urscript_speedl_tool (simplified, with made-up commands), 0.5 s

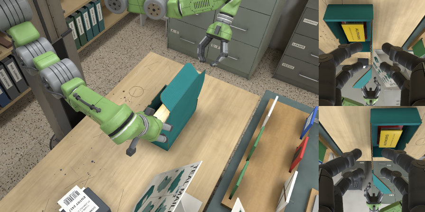R 5 698 487, 35 79 51, -85 3 53, 31, tips 19 -23 147, 18 23 146, -18 23 147, -18 -23 147. L 202 699 806, -31 79 -53, 85 -3 -53, 30, tips 18 23 147, 18 -23 147, -18 -23 146, -18 22 147. Base. Camera 934, 1 77 64, 100 -1 0

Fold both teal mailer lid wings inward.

right: speedl(in_tool([0.001, 0.002, 0.058, 0.02, 0.01, -0.03]), a=5)
right: rq_move(212)
right: set_thumb([0.000, 0.012, -0.003])
right: set_index([0.000, -0.013, -0.005])
right: set_middle([0.000, -0.015, -0.004])
right: set_ring([0.000, 0.016, -0.004])
left: speedl(in_tool([0.000, -0.003, 0.058, -0.04, 0.00, 0.02]), a=5)
left: rq_move(213)
left: set_thumb([0.000, -0.008, -0.002])
left: set_index([0.000, 0.016, -0.004])
left: set_middle([0.000, 0.012, -0.003])
left: set_ring([0.000, -0.017, -0.005])
set_base([0.000, 0.000, 0.000])
